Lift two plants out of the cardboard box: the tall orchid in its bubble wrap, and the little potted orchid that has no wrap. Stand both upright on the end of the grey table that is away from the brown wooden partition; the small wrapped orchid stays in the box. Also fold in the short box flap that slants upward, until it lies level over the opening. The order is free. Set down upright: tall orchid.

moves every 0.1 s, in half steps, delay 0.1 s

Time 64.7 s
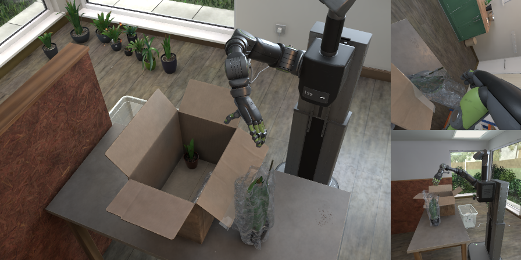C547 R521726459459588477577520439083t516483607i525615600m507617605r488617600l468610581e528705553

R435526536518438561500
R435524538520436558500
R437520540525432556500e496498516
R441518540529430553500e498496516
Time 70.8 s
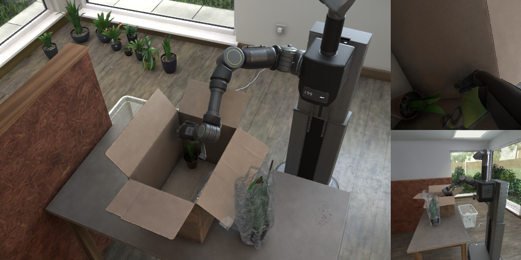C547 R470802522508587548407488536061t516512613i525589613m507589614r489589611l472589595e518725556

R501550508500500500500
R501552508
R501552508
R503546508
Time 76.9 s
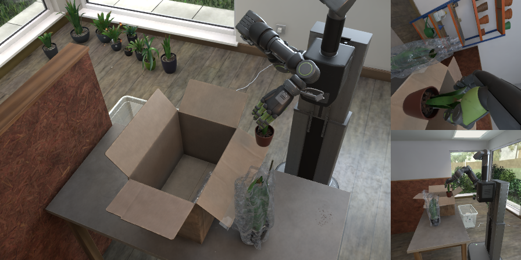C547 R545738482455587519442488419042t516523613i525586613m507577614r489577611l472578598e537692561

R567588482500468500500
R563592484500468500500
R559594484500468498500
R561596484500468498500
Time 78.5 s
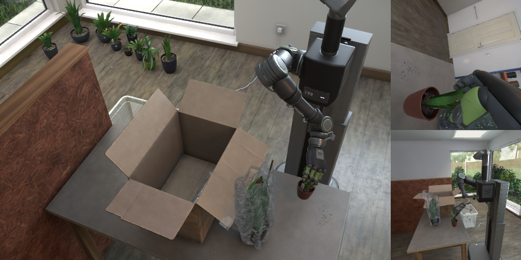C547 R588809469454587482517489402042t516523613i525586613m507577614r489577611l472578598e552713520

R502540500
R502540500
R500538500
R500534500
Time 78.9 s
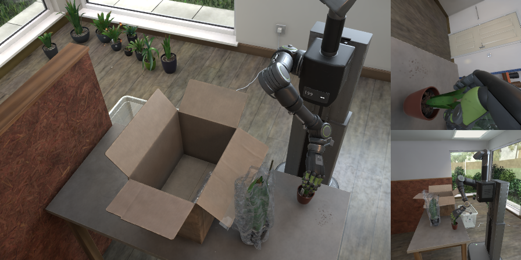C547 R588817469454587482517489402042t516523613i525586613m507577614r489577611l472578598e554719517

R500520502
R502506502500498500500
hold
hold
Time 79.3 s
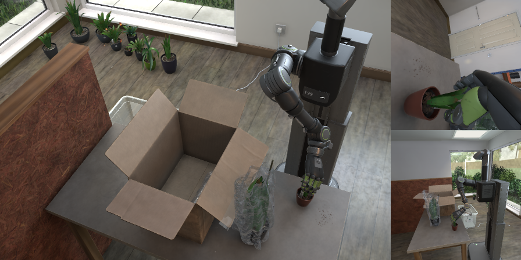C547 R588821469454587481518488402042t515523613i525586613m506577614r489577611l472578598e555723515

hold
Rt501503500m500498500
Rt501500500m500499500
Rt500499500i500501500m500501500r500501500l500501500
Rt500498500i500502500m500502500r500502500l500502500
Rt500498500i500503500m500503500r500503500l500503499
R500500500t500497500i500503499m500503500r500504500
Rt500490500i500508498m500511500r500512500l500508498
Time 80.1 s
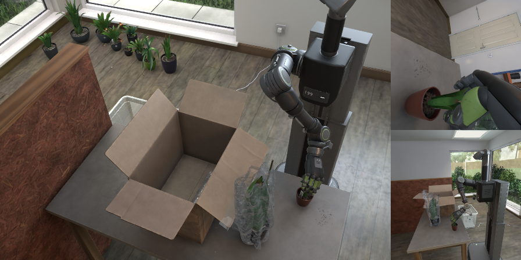C547 R588821469454587481518489402046t515521613i525588613m506579614r489578611l472580598e555723515

Rt501490500l500507498
Ri500507499
Ri500503499l500503499
Ri500499500l500501500
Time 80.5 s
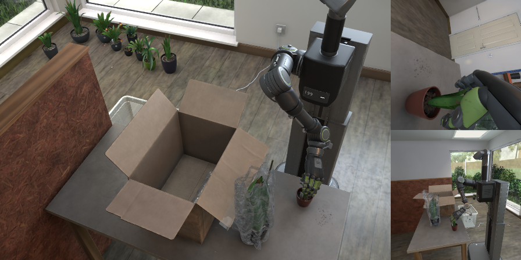C547 R588821469454587481518489402062t515512613i525593612m506589615r489589612l472587596e555723515

Rl500501500
Ri500497501l500501500
Ri500497501
Ri500497501
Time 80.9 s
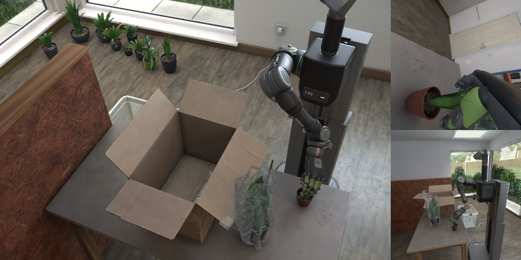C547 R588821469454587481518489402065t516510613i525592612m506590614r489590611l472589595e555723515

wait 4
R500500502
hold
hold
R500500500
hold
hold
R500478502
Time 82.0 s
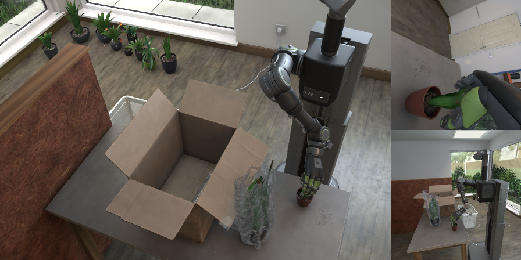C547 R588821469454587481518489402063t516510613i525590613m506590614r489590611l472589595e555723515

R500454502e486470517
R502428500e479454528
R502416500
R500412500
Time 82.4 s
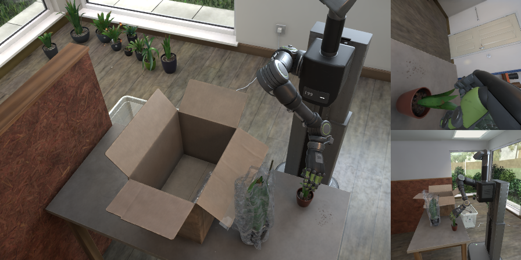C547 R588811469454587481518488402063t516510613i525590613m506590614r489590611l472589595e553717518

R500416502
R502430500
R502450500
R502476500
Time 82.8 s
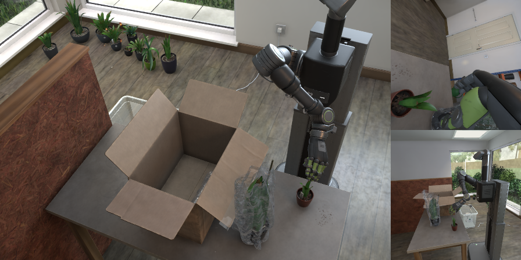C547 R588796469454587481518488402063t516510613i525590613m506590614r489590611l472589595e550706526

hold
hold
hold
hold
R497496506505500506500t500494500i500505499m500506500r500506500l500505498
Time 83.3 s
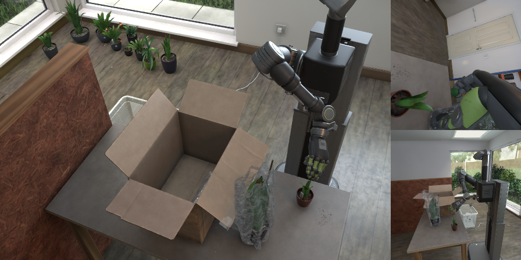C547 R588794469454587481518489402063t516510613i525590613m506590614r489590611l472589595e549705528

R491492515511500509500t500489500i500510497m500511500r500511499l500506497
R490486521517498514500t500489500i500510497m500511500r500510498l499507497
R488486525520498518500l499506497
R486484525520498520500
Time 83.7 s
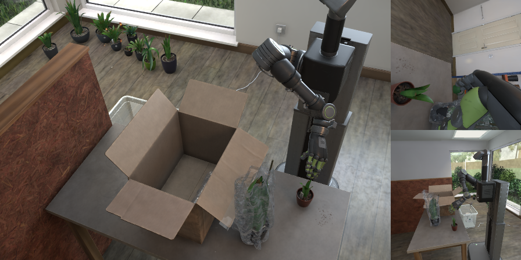C547 R586792472448585488520498402083t516500613i525597611m506601615r489601610l471595592e550702530

R484486526522498520500
R484486526522498518500
R484486526522498518500
R484486526522498520500
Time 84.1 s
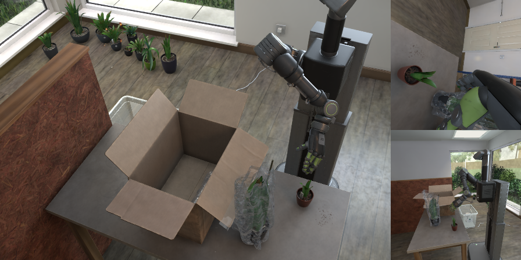C547 R582789478437578499520515403083t516498613i525599610m506602615r489599611l471598591e551699532

R484488526522498520500
R480494526522498520500
R474502527522498518500
R468514527522498520500
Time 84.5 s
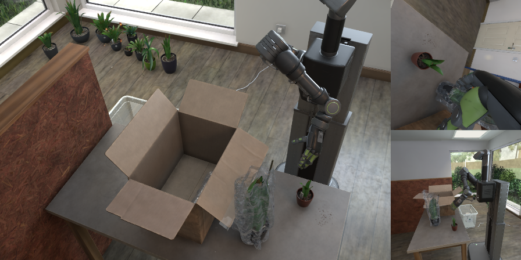C547 R578787484427568509518532407083t516498613i525599610m506602615r489599611l471598591e553697533

R462522528522498520500
R456532526522498520500
R452540527522498518500
R450546527522498520500
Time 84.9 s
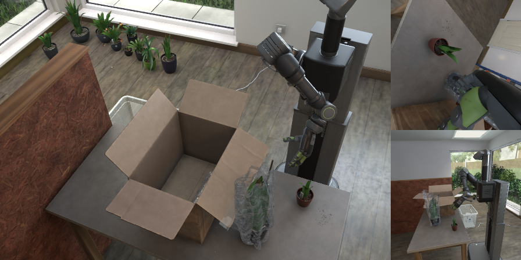C547 R571791488419557516515546413083t516498613i525599610m506602615r489599611l471598591e554698532

R448546527522498520500
R450546527522498520500
R449546529522498518500
R449546529522498518500
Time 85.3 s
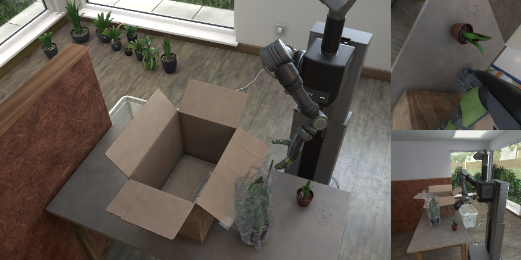C547 R560800494412542523509561421083t516498613i525599610m506602615r489599611l471598591e555702527

R450544525520498518500
R456540518518498516500
R462530506513498513500
R471518491509498507500
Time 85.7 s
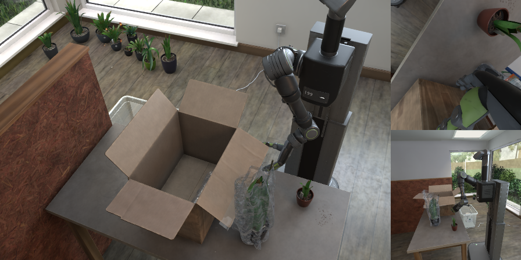C547 R548809499407526527500573432083t516498613i525599610m506602615r489599611l471598591e557708521

R478506476504498504500
R481500466
R484496461
R486496461
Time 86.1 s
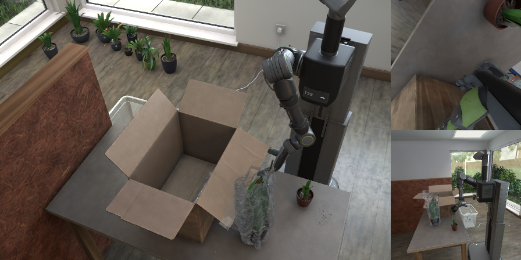C547 R544811495406523527499575434083t516498613i525599610m506602615r489599611l471598591e557711520

R489496467
R492496481
R497498492
hold
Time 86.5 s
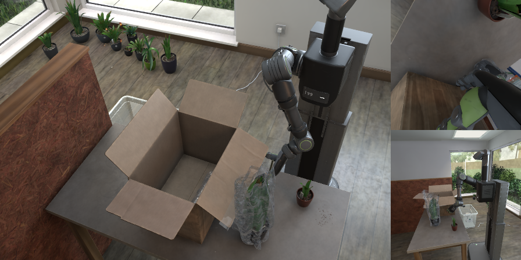C547 R541810489407523527499575434083t516498613i525599610m506602615r489599611l471598591e556712520

hold
hold
R508486499
R512476497
R514472495
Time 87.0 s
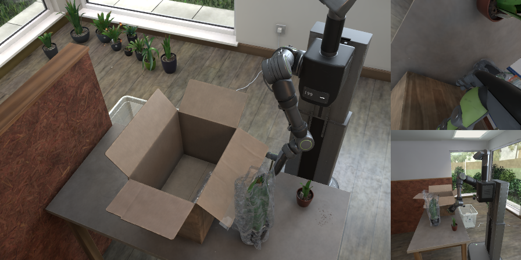C547 R542809488406523527499575434083t516498613i525599610m506602615r489599611l471598591e556711520

R512476495
R512478495500500498500
R512482495498500496500
R510482497498500496500
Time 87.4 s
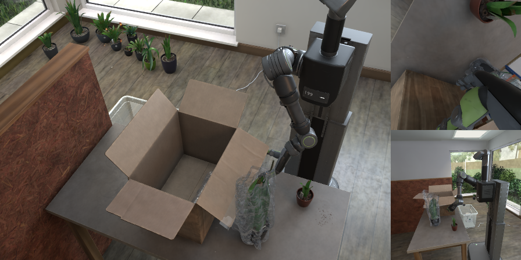C547 R544804487407524527500575434083t516498613i525599610m506602615r489599611l471598591e557708521

R510482497498500496500
R510480497
R510482497498500496500t500499500
R508482497
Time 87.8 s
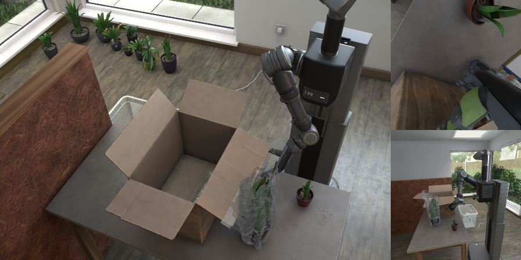C547 R546801486407527526502574433083t516498613i525599610m506602615r489599611l471598591e556706523

R510482497498502496500
R510482497500500496500
R508482497500500496500
R504488498
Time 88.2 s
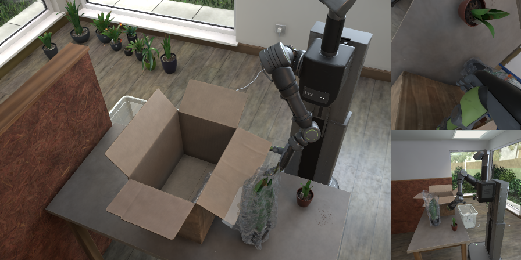C547 R547798486408530526504573432083t516498613i525599610m506602615r489599611l471598591e555704525

hold
hold
hold
R504492500498500498500
R506486499
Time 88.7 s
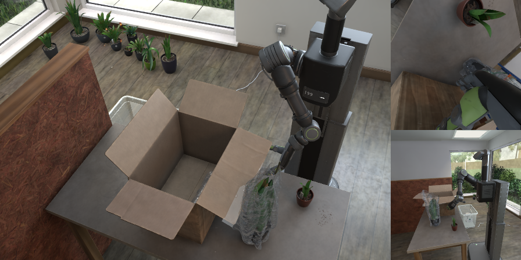C547 R548797485408530526505573432083t516498613i525599610m506602615r489599611l471598591e555703526

R506482499498500496500
R506482499
R506480497500500496500
R506482497500500496500
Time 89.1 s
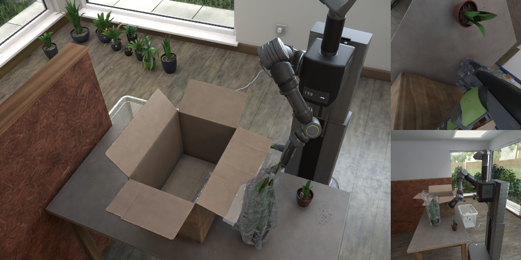C547 R549794485409533526506572431083t516498613i525599610m506602615r489599611l471598591e554701528

R506480497498500496500
R504482500
R504480500498500498500t500500499
R504482500498500496500
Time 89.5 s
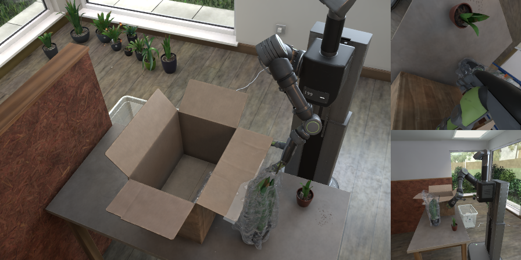C547 R549790485410535525508571430083t516498613i525599610m506602615r489599611l471598591e553699531

R504482500
R504484500500500496500
R502488500t500500501
hold
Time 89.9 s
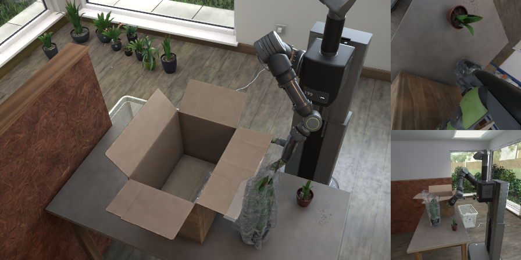C547 R550787484411538525510570429083t516498613i525599610m506602615r489600611l471598591e551698533

hold
hold
R502494500
R502488500
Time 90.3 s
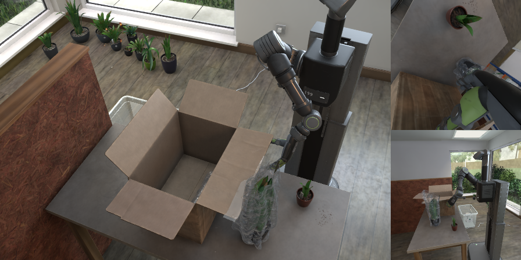C547 R550786484411538525510570429083t516498614i525599610m506602615r489600611l471598591e551697534

R502484500
R500484502
R500484502
R500484502
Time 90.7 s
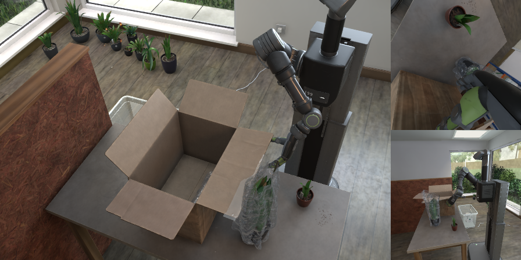C547 R550784484411538525510570429083t517499614i525599610m506602615r489600611l471598591e550696535

R502484500
R500484500
hold
hold
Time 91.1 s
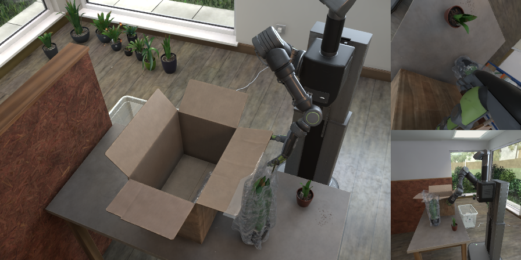C547 R549781484411538525510570429083t517499614i525599610m506602615r489600610l471598591e550695537

hold
R506512503
R513522507
R523526514
R534518521
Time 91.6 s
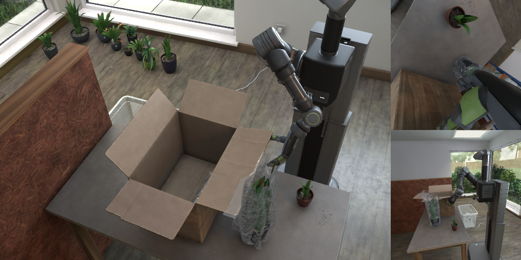C547 R550783485411538525510570429083t517499614i525599610m506602615r489601610l471598591e551696536

R545510532
R554504541
R558494541498504500500
R555480533496508500500
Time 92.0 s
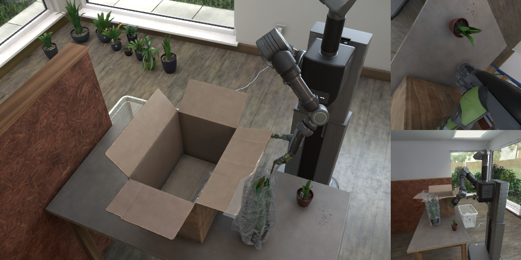C547 R558786491411538525510570429083t517499614i525599610m506602615r489601610l471598591e554696534

R552452521492514499500
R545426512488520497500
R526408504484528496500
R506404497484530496500
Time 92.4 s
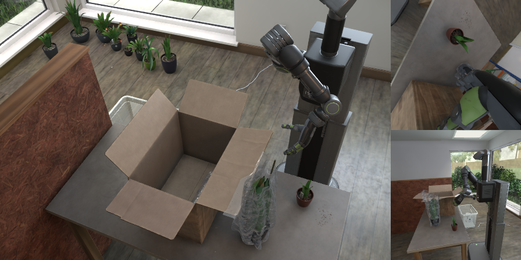C547 R568779496413539529506567426083t517499614i525599610m506602615r489601610l471598591e557692536

R481404490482532496500
R464406485482532496500
R456408482482532496500
R456408482482532496500
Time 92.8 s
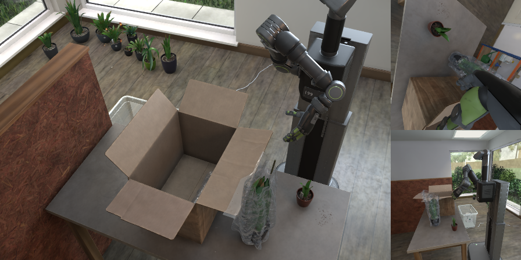C547 R568761495421547540492557418083t517499614i525599610m506602615r489601610l471598591e554688546

R458414484482530498500
R465422487484528498500
R473440491488522499500
R481458492492514501500
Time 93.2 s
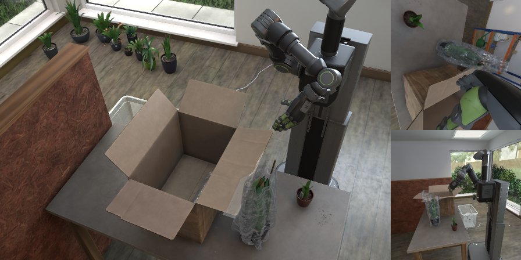C547 R558741492435556551473545415083t517499614i525599610m506602615r489601610l471598591e551687553

R491478495496506500500
R498492498498502500500
R502498500
hold
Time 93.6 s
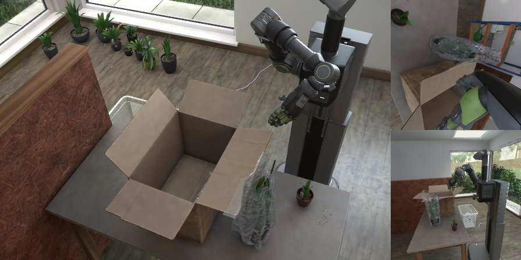C547 R556736491438559553468542415083t517499614i525599610m506602615r489601610l471598591e550686554

hold
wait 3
R502502500499502494500
R502506502497504488500
R502508502494508482500
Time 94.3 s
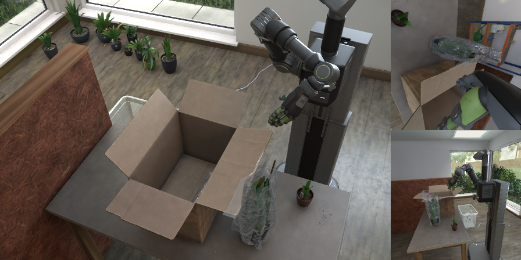C547 R556736491440560553468543415083t517499614i525599610m506602615r489601610l471598591e550687554

R502510504492512477500e469514507
R502510504489514469500e457522508
R501512506489518465500e447530511
R499512506490522459500e445536515
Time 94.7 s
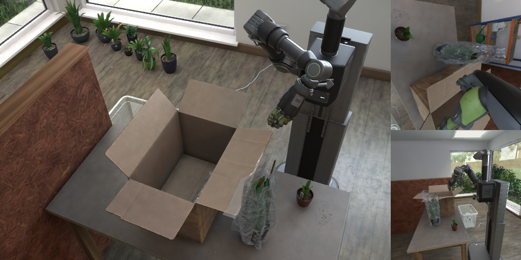C547 R557738492456573553469543415083t517499614i525599610m506602615r489601610l471598591e544689555

R499512508490528455500e442542520
R495510509487532449500e438550526
R491508511489538447500e437558532
R485506513491542443500e439564538
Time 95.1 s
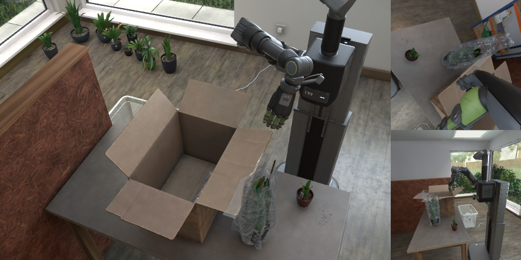C547 R557741493494585552467547418083t517499614i525599610m506602615r489601610l471598591e533697559

R477504514493548442500e444570543
R469502517492552440500e451574553
R462500520496556440500e459578560
R452498527498560438500e468580569
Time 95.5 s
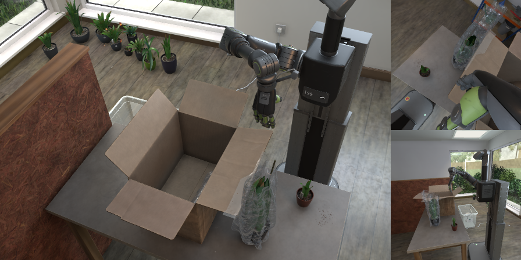C547 R552742496545580540462558428083t517499614i525599610m506602615r489601610l471598591e521711568

R443500532502566440500e479580576
R435502536504568441500e492574583
R428506545506570441500e504570588
R423506554509570443500e517564593
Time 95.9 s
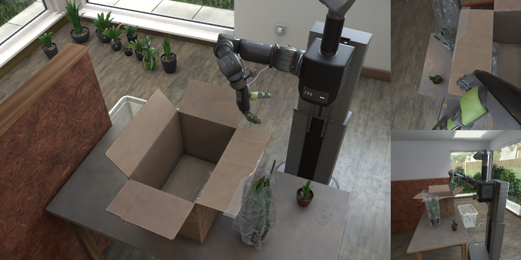C547 R541742502586550509461576447083t517499614i525599610m506602615r489601610l471598591e516727583

R419508562511570445500e531556592
R418508570513572447500e541546593
R421510578513570451500
R426510585516570454500
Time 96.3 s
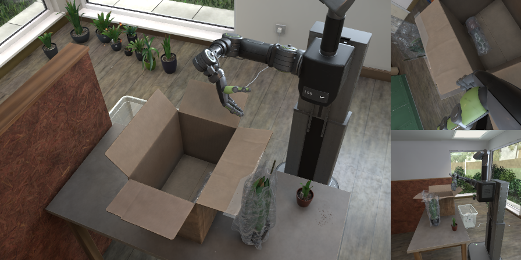C547 R524742514592515465474592471083t517499614i525599610m506602615r489601610l471598591e522739602

R432508593516568458500e566516580
R439504594517564462500e574480579
R447500595517562464500e577466569
R457494593515558468500
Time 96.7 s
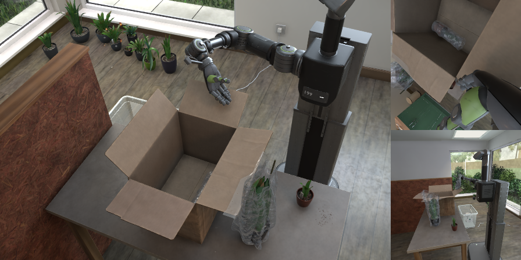C547 R510744532568497427493599489083t517499614i525599610m506602615r489601610l471598591e535742618

R464490590513556473500
R472488583514550477500e567464534
R479484576512546479500e567452528
R484482568512542483500e562456520
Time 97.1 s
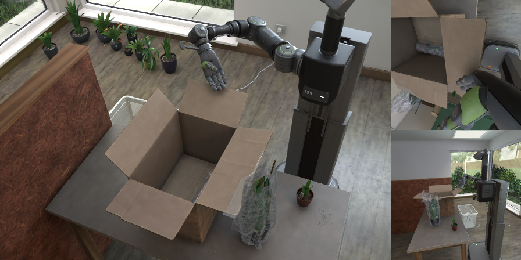C547 R501742550534495406510599498083t517499614i525599610m506602615r489601610l471598591e550738628

R492480559509536487500e553468513
R493480549509530489500e545468508
R496482539507526491500e537474505
R497484528505520493500e530480503
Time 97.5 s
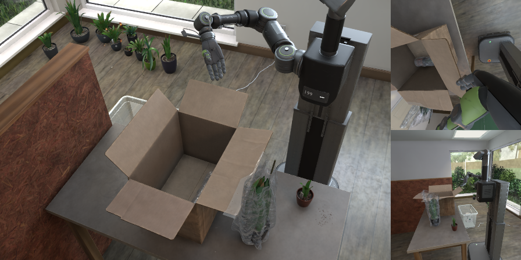C547 R499738562510499400519598501083t517499614i525599610m506602615r489601610l471598591e562730631

R500490520504516496500e524486502
R501492512504510496500
hold
R500498498
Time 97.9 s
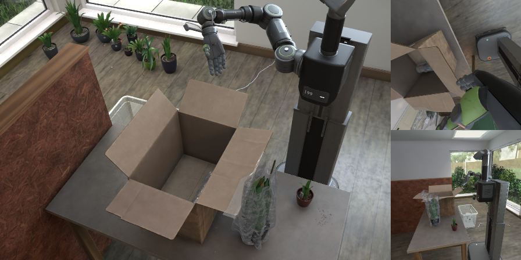C547 R498736566500502400523597502083t517499614i525599610m506602615r489601610l471598591e567727632

hold
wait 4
R502498496
R501498494
hold
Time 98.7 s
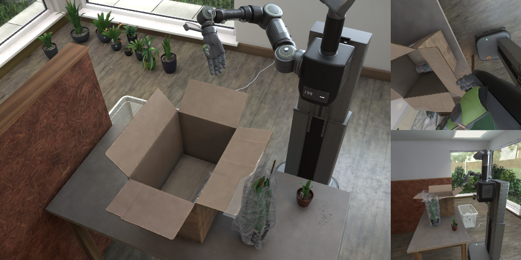C547 R498736566500502400523597502083t517499614i525599610m506602615r489601610l471598591e567726632

hold
hold
R502508500500494504500
R502516502499486506500e484522502
R502522504499482508500e476538502
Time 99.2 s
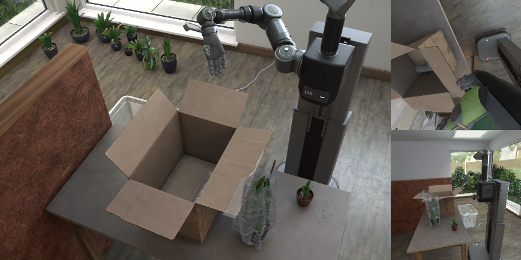C547 R498737566502502400521598502083t517499614i525599610m506602615r489601610l471598591e567727632

R501524506499480510500e476546502
R503524506499480510500e476546500
R502524504499480510500e478540498
R502524504499480510500e476538496
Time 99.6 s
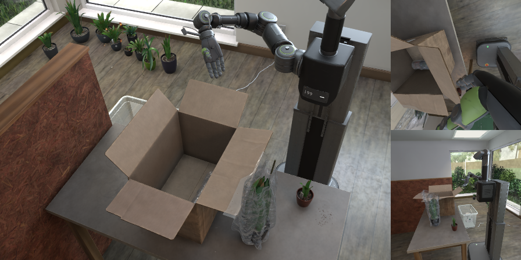C547 R499742568516501401515599503083t517499614i525599610m506602615r489601610l471598591e562735632

R502524504499478510500
R502522504499478510500
R502524504499480510500
R502522504499480510500
